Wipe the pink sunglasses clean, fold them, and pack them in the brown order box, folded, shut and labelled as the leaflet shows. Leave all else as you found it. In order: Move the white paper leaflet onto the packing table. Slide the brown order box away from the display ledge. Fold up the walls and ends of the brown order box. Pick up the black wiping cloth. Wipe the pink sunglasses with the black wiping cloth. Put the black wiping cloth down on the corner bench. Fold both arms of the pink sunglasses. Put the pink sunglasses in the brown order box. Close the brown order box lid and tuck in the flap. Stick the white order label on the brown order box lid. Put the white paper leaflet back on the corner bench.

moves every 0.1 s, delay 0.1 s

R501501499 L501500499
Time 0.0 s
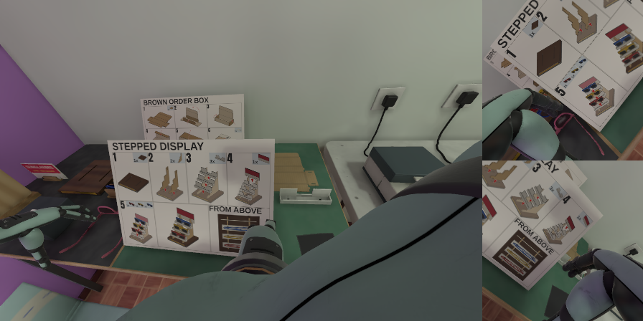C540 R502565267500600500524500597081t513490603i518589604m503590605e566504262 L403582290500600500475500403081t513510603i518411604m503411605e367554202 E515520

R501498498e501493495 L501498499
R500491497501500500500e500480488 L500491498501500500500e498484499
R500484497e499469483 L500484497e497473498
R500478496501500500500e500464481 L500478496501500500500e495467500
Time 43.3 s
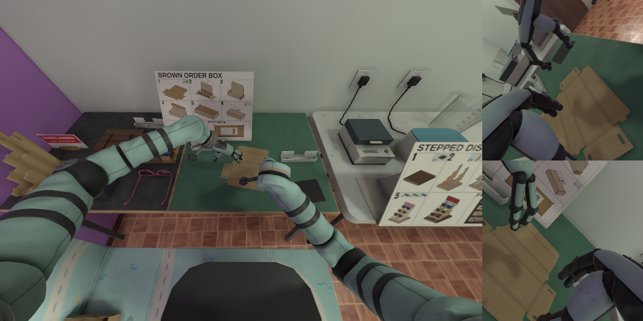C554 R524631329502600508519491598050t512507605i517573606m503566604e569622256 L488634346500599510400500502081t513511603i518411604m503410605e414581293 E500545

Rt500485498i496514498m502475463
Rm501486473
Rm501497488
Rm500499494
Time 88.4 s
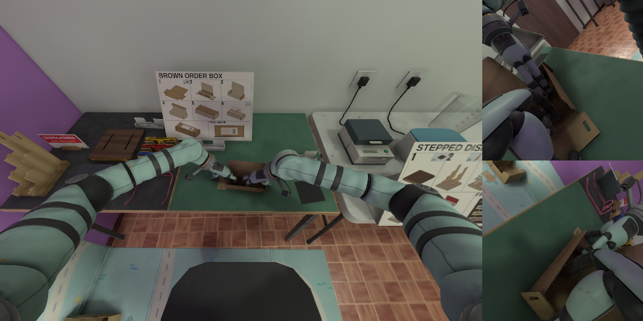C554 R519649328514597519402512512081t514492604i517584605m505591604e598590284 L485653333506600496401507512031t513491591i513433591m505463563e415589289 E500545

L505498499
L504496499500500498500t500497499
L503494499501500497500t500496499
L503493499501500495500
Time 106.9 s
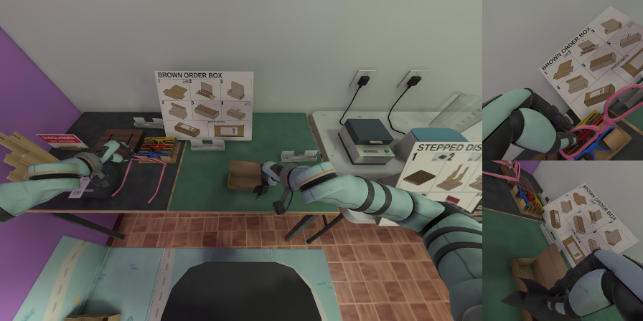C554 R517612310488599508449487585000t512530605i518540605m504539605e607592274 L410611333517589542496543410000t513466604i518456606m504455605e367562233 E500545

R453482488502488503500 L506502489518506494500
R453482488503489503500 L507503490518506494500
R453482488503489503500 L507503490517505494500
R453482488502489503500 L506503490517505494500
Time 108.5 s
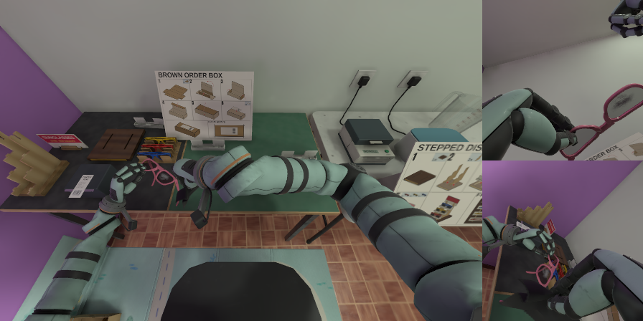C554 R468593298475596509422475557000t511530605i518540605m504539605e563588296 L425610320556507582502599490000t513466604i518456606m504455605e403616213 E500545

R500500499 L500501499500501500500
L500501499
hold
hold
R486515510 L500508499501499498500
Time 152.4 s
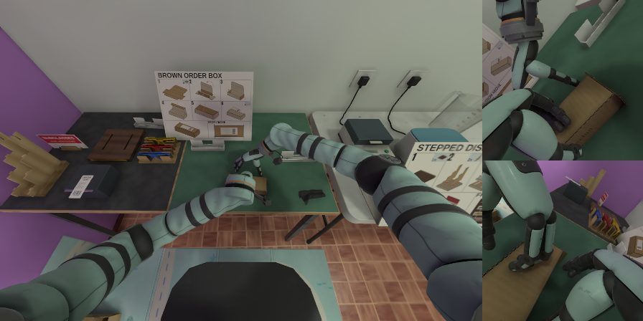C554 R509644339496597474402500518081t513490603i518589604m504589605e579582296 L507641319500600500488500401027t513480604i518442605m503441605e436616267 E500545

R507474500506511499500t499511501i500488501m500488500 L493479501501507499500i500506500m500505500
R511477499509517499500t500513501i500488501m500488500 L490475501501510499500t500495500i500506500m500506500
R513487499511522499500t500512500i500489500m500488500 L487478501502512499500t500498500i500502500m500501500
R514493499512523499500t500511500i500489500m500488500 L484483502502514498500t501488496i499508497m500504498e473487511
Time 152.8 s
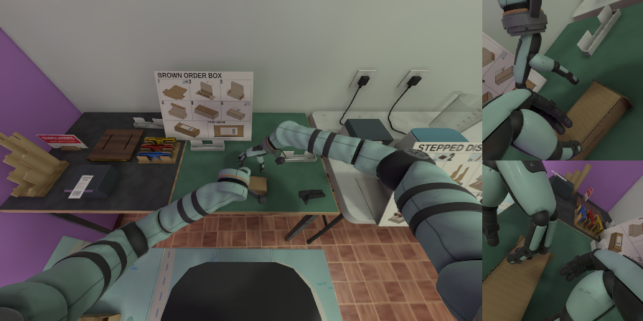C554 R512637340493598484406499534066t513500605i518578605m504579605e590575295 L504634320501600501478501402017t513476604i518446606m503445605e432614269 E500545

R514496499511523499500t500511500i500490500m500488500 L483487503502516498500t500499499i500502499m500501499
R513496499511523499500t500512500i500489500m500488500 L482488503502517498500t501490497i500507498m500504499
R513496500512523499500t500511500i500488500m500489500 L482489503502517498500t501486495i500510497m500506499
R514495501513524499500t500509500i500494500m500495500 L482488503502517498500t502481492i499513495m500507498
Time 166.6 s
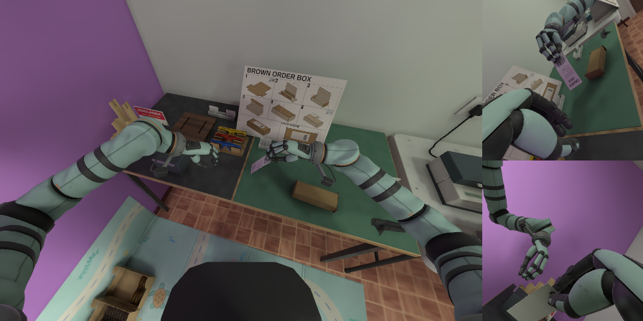C554 R524602326424564508438424518000t513534604i518542605m504544605e609598263 L476610325516598506408517466012t513473605i518448605m503448605e389587268 E500545

Ri499494498m500496498 B503478438
B502481445
B501484452
B501486460
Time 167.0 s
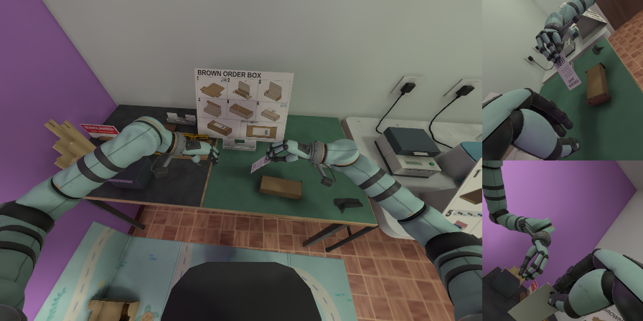C554 R523602325424564508438424518000t513534604i517543605m504543605e610598261 L476610325516599506408517466012t513473605i518448605m503448605e389587269 E500545

B502489469
B501493478
B500496488
hold
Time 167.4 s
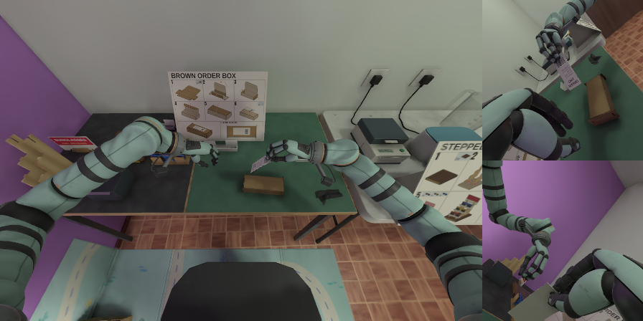C554 R523603326424564508438424518000t513534604i517542605m504543605e611598260 L476610325516599506408517466012t513473605i518448605m503448605e391587271 E500545

hold
hold
hold
hold
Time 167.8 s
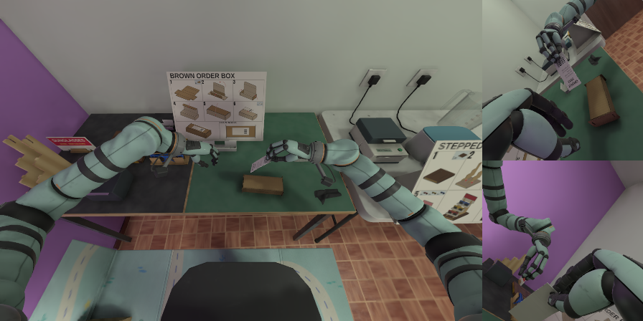C554 R524602326424564508438424518000t513534604i517542605m504543605e612598260 L477610325516598506408517466012t513473605i518448605m503448605e392587272 E500545

hold
hold
R502515499501499501500 L515514501500505499500
R504529500502499501500 L530527504501510497500
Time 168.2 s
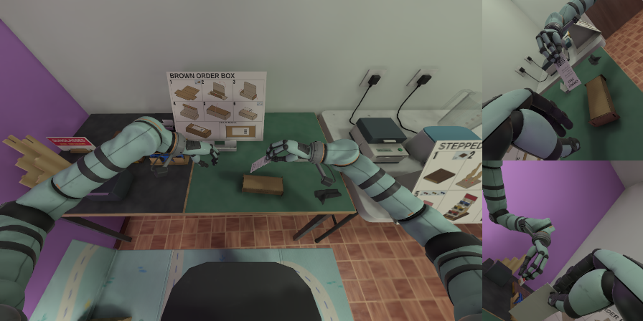C554 R524602326424564508438424518000t513534604i517542605m504543605e612598260 L476610325516598506408517466012t513473605i518448605m503448605e392587272 E500545

R504533501502499501500 L536531506501512497500
R502530500502499501500 L537530506501512497500
R500527499 L537530505502511497500
R499523499 L533528503502510497500
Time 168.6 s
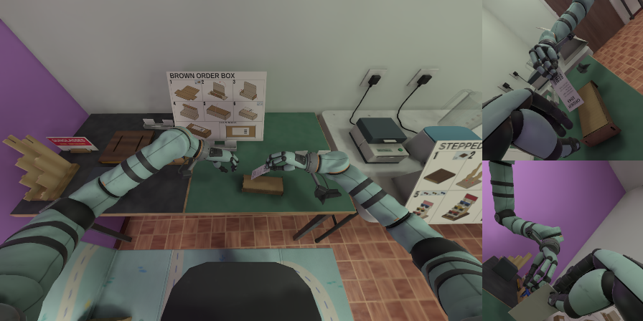C554 R525617326422562509439422515000t513534604i517542605m504543605e608604257 L493624328522598503404522484012t513473605i518448605m503448605e405596276 E500545

R499514499500500500500 L520517501501507498500
L507506500
hold
hold
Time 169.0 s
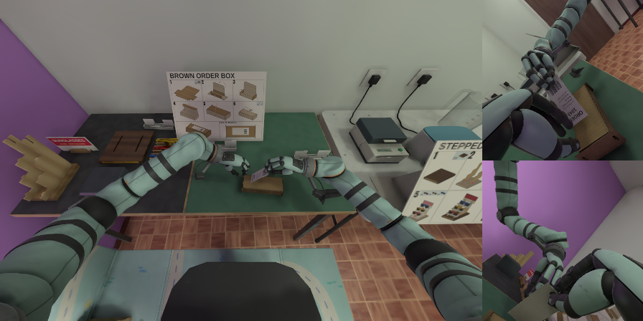C554 R525622326422562509440422515000t513534604i517542605m504543605e605606257 L501630329524597502403524492012t513473605i518448605m503448605e415600279 E500545

hold
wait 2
R501501500t501508497i500493498m500497499 L500500500
hold
R500500499
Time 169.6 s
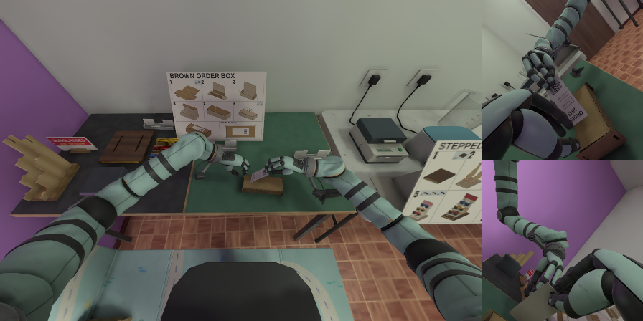C554 R525622326422562509439422515000t513534604i518542606m504543605e606606257 L501630329524597502403524492012t513473605i518448605m503448605e415600279 E500545

hold
hold
R501507500501498501500 L507504499
R502512500501496502500 L513507498
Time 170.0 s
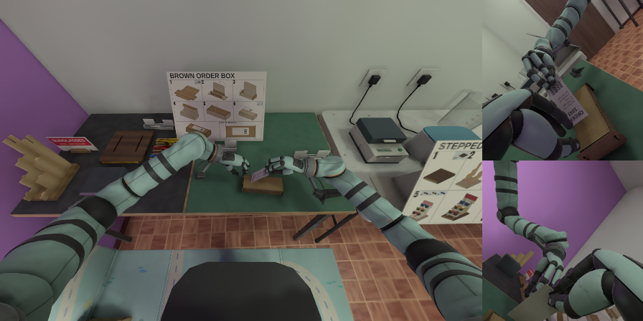C554 R525622326422562509439422514000t513533604i518541605m504543605e606606257 L501630329524597502403524492012t513473605i518448605m503448605e415600279 E500545

R502514500501495503500 L516507498
R503513500501496503500 L516507498
R505512500 L515508497
R508513499500499500500 L515508497
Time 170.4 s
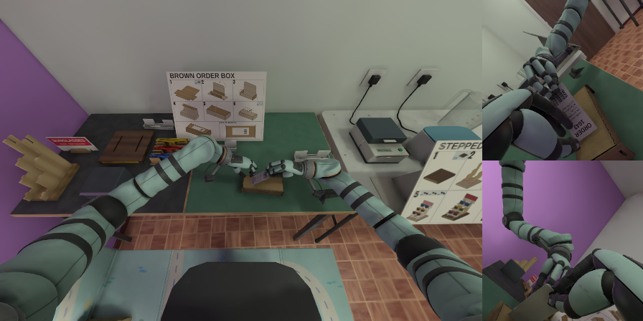C554 R526627326419558505442419510000t513533604i518541605m504543605e602607259 L508633329524597502403524492012t513473605i518448605m503448605e420601280 E500545

R508513498 L515508497
R508513498 L514509498
R506513498 L514509498
R504514499 L514509498
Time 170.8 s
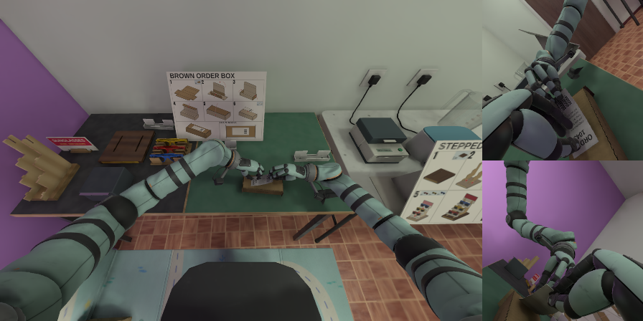C554 R530632326419558504442419509000t513533604i518541605m504543605e602608259 L514637328524597502403524492012t513473605i518448605m503448605e425603281 E500545

R504515499 L509509498
R503514499 L503508499
R501509499 L500508499
L500509499
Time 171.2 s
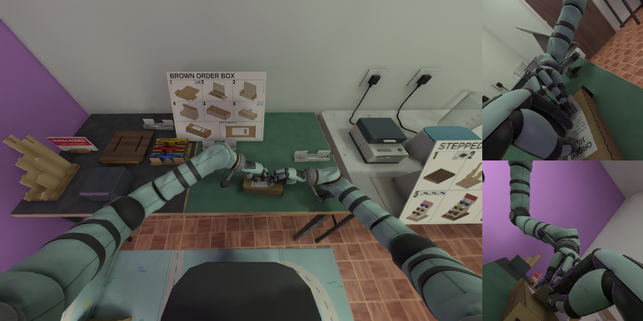C554 R532638326419558504442419509000t513533604i518541605m504543605e600608260 L518640328524597502403524492012t513473604i518448605m503448605e429604281 E500545

L500509499t500501500
hold
Lt500503501
Lt500504501
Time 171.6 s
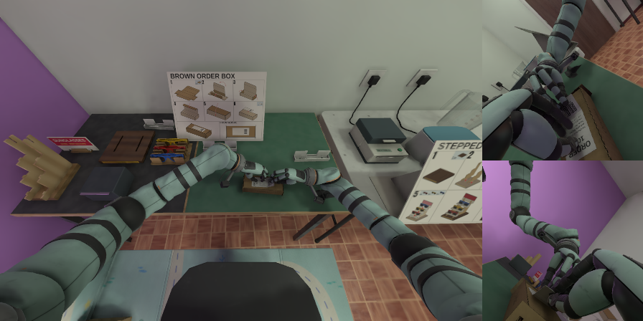C554 R532639326419558504442419509000t513533604i518541605m504543605e600609261 L518641328524597502403524492010t513471603i518448605m503448605e430604281 E500545

Rt501507498i500497499m500498499
Rt500502500i500499500m500499500 Lt500505502
Rt500499500i500501500m500501500
Rt500499500 Lt500506502
Rt500498500i500502501m500502500
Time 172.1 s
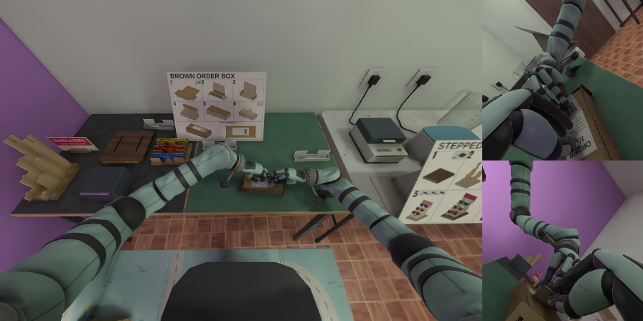C554 R532639326419558504442419509000t513532604i518541605m504544605e600608261 L518641328524597502403524492011t513471604i518448605m503448605e430604281 E500545

Rt500498500i500506502m500503500
Rt500494500i500510501m500507500 Lt500507502
R500501500t500489500i500515500m500509500
Rt500488500i500512500
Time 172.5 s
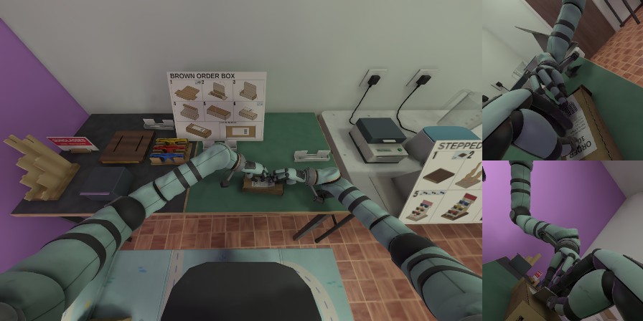C554 R532639326419559504442419509006t512528604i518546606m504548605e600608261 L518640328524597502403524492011t513471604i518448605m503448605e430604281 E500545

Rt501490500i500506499 Lt499508502
Rt501492500m500502500
Lt499509502
Rt501492501 Lt499510502
R503501500
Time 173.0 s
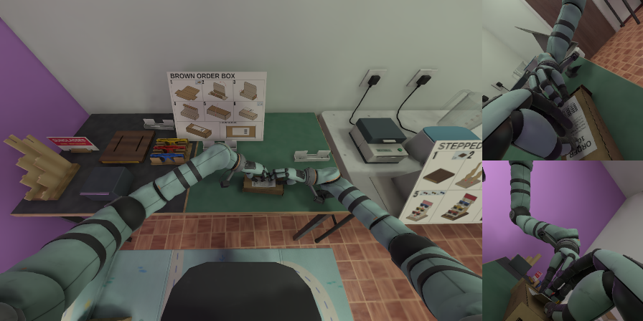C554 R532639326419558504442419509020t512522603i518555605m504554605e600609261 L519640328524597502403524492010t513471604i518448605m503448605e430604281 E500545

R505501499 Lt499511502
R506502499
R505502500t500494501
R505501500 Lt499512502
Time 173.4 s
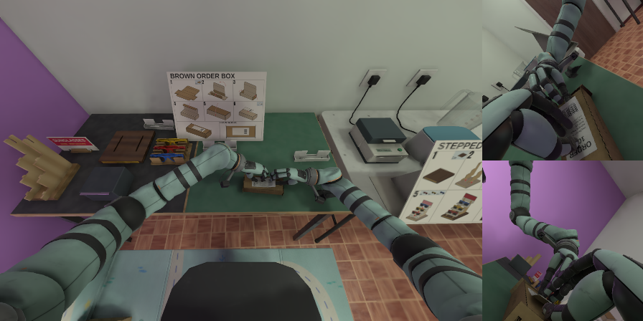C554 R533638326419558504442419509021t514521604i518555605m504554605e601608260 L519640328524597502403524492011t513471604i518448605m503448605e430604281 E500545

R505501499t499494502
R507501499
R509501499 Lt499513501
R510502499t499496501
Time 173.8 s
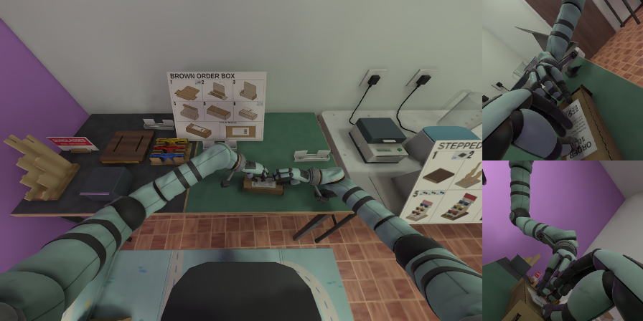C554 R536638326419558504442419509022t514519605i518555605m504554605e602608260 L519640328524597502403524492011t513471604i518448605m503448605e430604281 E500545

R510502499 Lt499513502
R506502499
R502502500t499496500
Rt499497500
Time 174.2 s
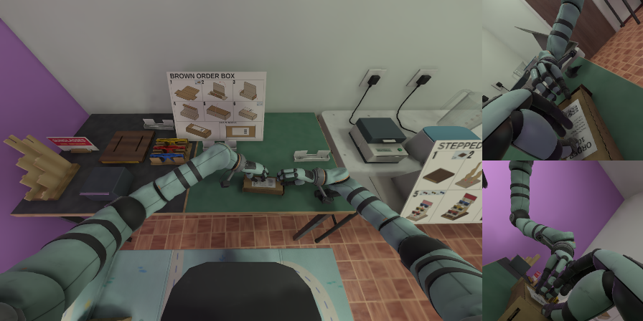C554 R539638326419558504442419509022t513520605i518555605m504554605e603607259 L519640328524597502403524492012t513472604i518448605m503448605e430604281 E500545

Rt498497500 Lt499513502
R500501500t499503500i500498500m500498500
R500497500t499506500i500496500m500495500 Lt499514502
R501494500500500498500t500507499
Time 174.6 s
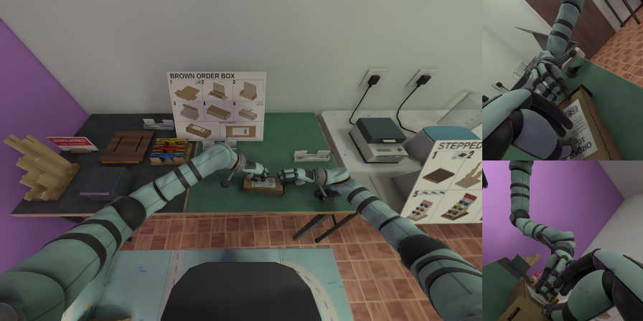C554 R539638326419559504442419510020t513521605i518554605m504554605e604607259 L519640328524597502403524492012t513472604i518448605m503448605e430604281 E500545

R506496499499503489500t500507499i500496500m500495500
R512499497499506480500t500506500i500496500m500495500e525485487
R515500496498507476500t500504500i500496500m500495500e527480488
R515502497498507476500t500504500i500495500m500495500e527474494
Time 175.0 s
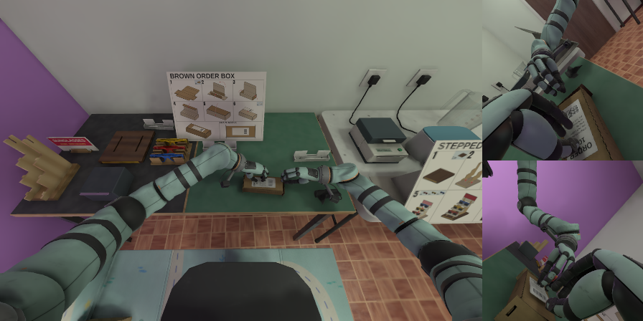C554 R543637325433574507427433514007t513529605i518549605m504547605e610603256 L519640328524597502403524492012t513473604i518448605m503448605e430604281 E500545

R514505497498506477500t500505500i500495500m500495500e524472499
R513509498498506478500t500505500i500495500
R508516499499504487500t500505500i500496500
R503521499499501496500t500504499i500497499m500498499 Lt499514503
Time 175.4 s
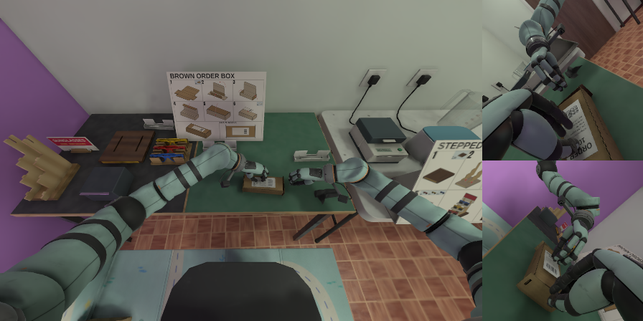C554 R551640324462592510411461524000t513533605i518544606m504542605e620592255 L519640328524597502403524492013t513473604i518448605m503448605e430604281 E500545

R497516500t501514495i499490496m500495498
R492507501t502517493i499488495m500495497
R490503501t501508497i499494498m500498499
R490502501t501502499i499498499m501500500
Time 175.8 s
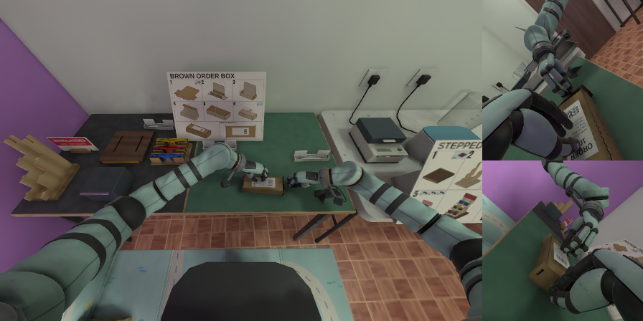C554 R549646324463593509411462524000t512537604i520541605m503540604e618594255 L519640328524597502403524492012t513473605i518448605m503448605e430604281 E500545

R491501501 Lt499514501
R492501501i499498499
R494501500t500503499
Rm499500500
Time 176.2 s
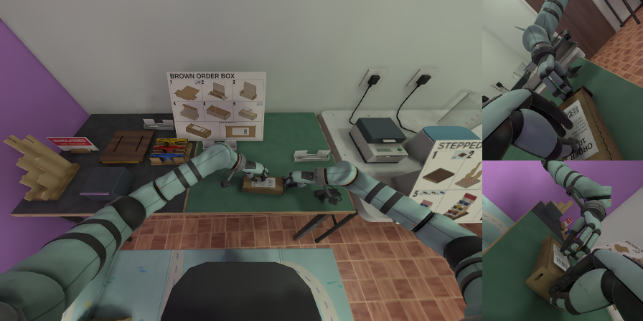C554 R546646325463593510411462524000t513535604i518542605m504540605e617595257 L519640328524597502403524492013t513473605i518448605m503448605e430604281 E500545

hold
hold
L500507499t499513501
L503506499
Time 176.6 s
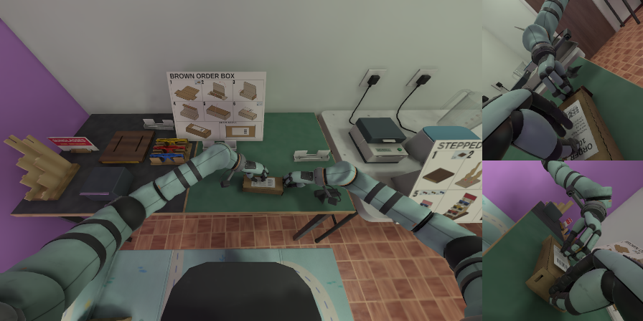C554 R545646325463593510411462524000t512535604i518543605m503539604e617595257 L519640328524597502403524492013t513474605i518448605m503448605e430604281 E500545

L508505499500501497500t500511501
L513506498500501494500
L516507497501500493500t500503501
L518509496501500492500t501495500
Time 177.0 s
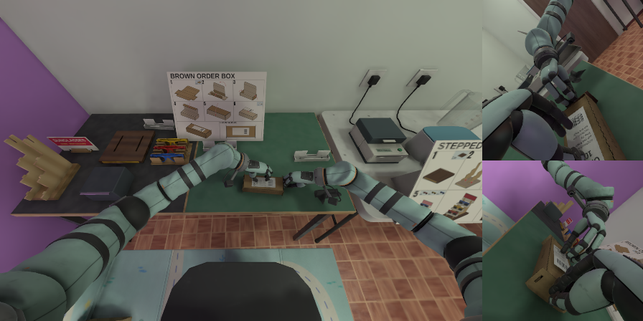C554 R546646325464593510411462524000t512535604i518543605m503538604e617595257 L523639328528596502404529493029t511489605i518448605m503448605e433605282 E500545

Rm500502501 L520510497500500491500t502488500
L520511497500500491500t503483500
L520512497501500491500t503481499
R500499499500500500500 L519510496501500491500t503479498
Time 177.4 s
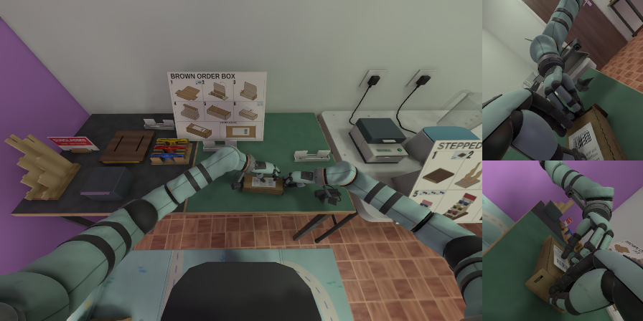C554 R546646325464593510411462524000t512535604i518542605m503538604e617595257 L530638328536593503407536493029t511489606i518448605m503448605e438607281 E500545

R506486496500502500500 L508496495500497493500t502484497
R510474492500506500500 L492479493500494496500t501491498e483505492
R498478485501512500500 L477482486501488498500t499500500e472510483
R485490480501518501500 L468495480500482500500t499505501e468517469
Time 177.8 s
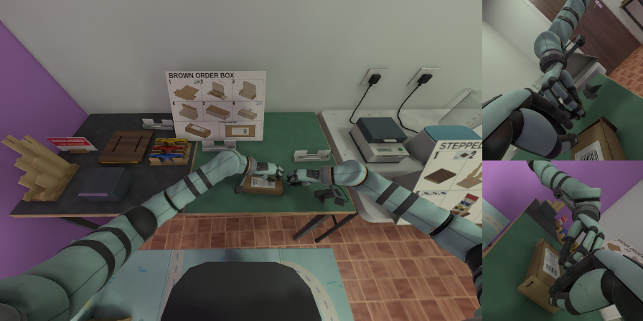C554 R548638322465593512412463531000t512535604i518543605m503540605e621590253 L531634324542590506411543487006t514466603i518448605m503448605e436609276 E500545

R479495479501520502500e506500482 L465501479500480500500t499507501
R476496480501519503500e494524472 L467503481500481500500
R475496481502520503500e475550456 L467504482500480500500
R479497483502521502500e459559448 L468504482500480501500
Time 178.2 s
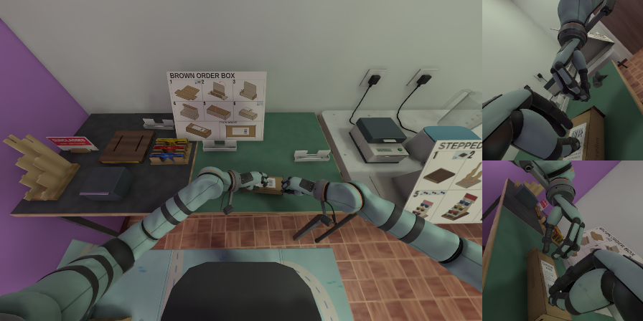C554 R539635314467591524426460553000t512535604i518543605m503540605e623593243 L517634317539590518418543462012t513473604i518448605m503448605e425618259 E500545

R489498489501515501500e467539464 L478503487500487501500
hold
hold
hold
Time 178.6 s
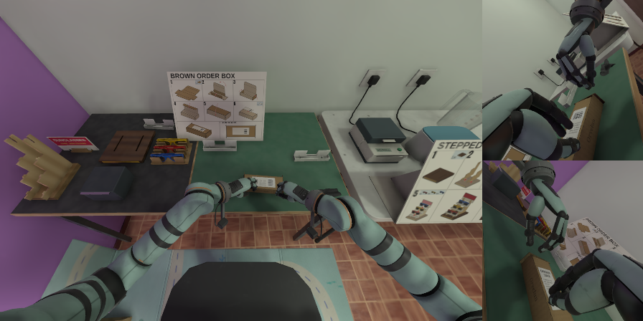C554 R535634311470591530437458565000t512535604i518543605m503540605e612609229 L509634313535590524425543449013t513473604i518448605m503448605e424623245 E500545

hold
L499500498
R499501497
hold
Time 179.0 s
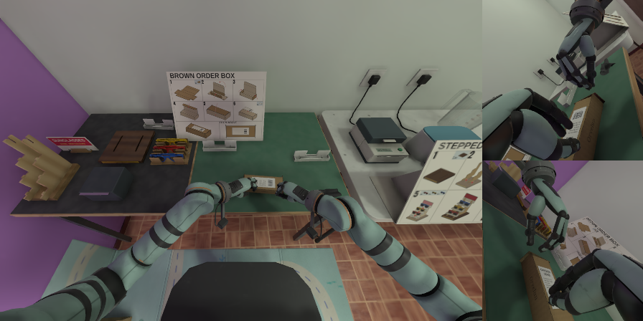C554 R535634310470591530436458565000t512535604i518543605m503540605e611609229 L509634313535591524425542449013t513473604i518448605m503448605e423623245 E500545

R499501499
hold
hold
hold
R500515498t501503499m500501500e493505494 L500515497500499500500
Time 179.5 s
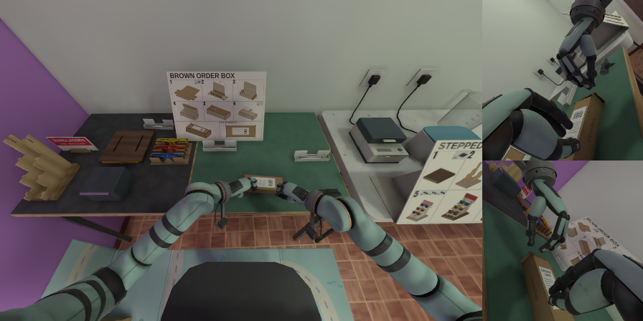C554 R534634310470591530436458565000t512535604i518543605m503540605e611609228 L509634313535591524425542449013t513473604i518448605m503448605e423623245 E500545

R500528498500499500500t500498499i500502500m500505500e487511489 L500528497500498500500
R500529501t500493500i500507500m500508500e486511492 L500529500
R501524505t500492500i501511501m500510500e487510497 L500524504
R500514513500499500500i500507500e489508507 L500514513500499500500
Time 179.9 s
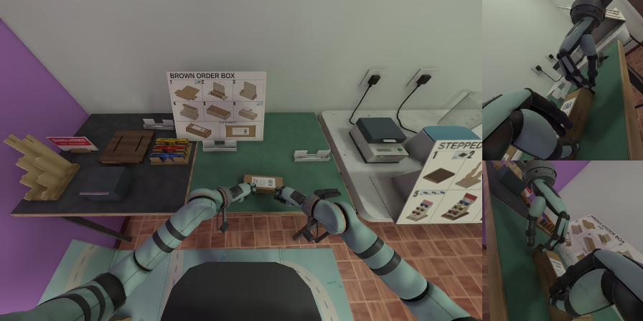C554 R535643310470591530436458564000t512533604i518544605m503544605e607613225 L509643313534591524426542448013t513473604i518448605m503448605e424624242 E500545

R500505522e490506517 L500505520
R501501526500499500500e491504521 L500501523500498500500
R500501525500498500500e494502523 L499501524
R500500524e498499525 L499501523500498500500
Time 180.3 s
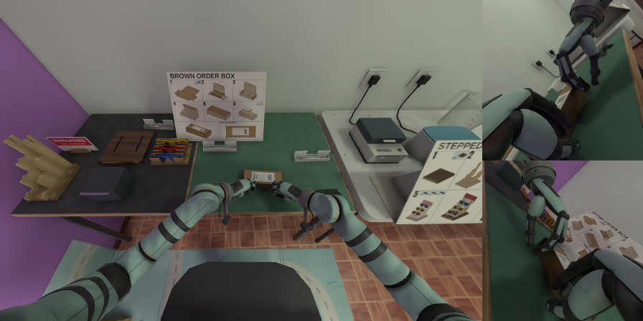C554 R535647318469591529435458563011t512527604i518551605m503551605e602616231 L510647320534591525426542447013t513473604i518448605m503448605e426623247 E500545

R500500524500499500500 L500500523
R500500525500498500500 L500500523501498500500
R500500525 L499500524501498500500
R500500525501499499500 L500500524500498500500
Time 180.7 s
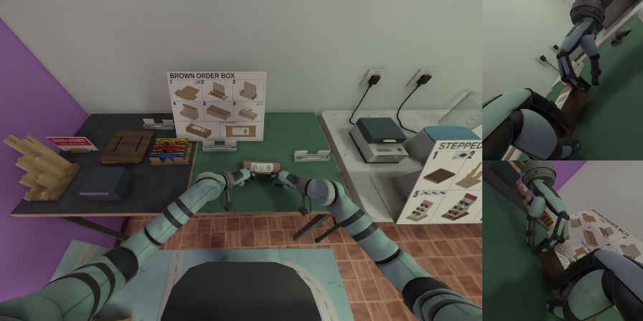C554 R535647330468591528433458561012t512527604i518551605m503551605e601615242 L510647332533591526428542445013t513473604i518448605m503448605e427621256 E500545

R500500525501499499500 L500500523
R500500524500498500500 L500500523500498500500
R500500524 L500501523
R500501525500499500500 L500501523501498500500
